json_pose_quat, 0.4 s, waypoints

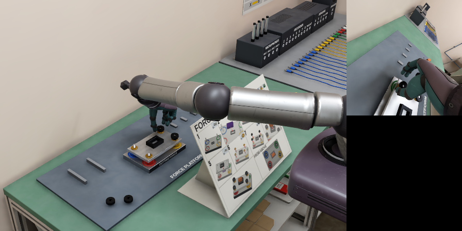R 701 -7 71, 0 0 -100, 0 -100 0, 39, tips 17 18 125, 24 73 125, 7 72 125, -10 40 66, -21 39 59. Base. Camera -165 1018 951, 53 -67 -53, -78 -62 1
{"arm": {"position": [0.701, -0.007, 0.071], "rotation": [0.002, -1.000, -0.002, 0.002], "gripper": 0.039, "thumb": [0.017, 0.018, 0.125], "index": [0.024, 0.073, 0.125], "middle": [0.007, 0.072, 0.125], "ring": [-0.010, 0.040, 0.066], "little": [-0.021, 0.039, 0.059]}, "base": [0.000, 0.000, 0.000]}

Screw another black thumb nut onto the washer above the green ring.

{"arm": {"position": [0.706, -0.024, 0.072], "rotation": [0.000, -1.000, 0.001, 0.003], "gripper": 0.023, "thumb": [0.016, 0.035, 0.122]}, "base": [0.000, 0.000, -0.001]}
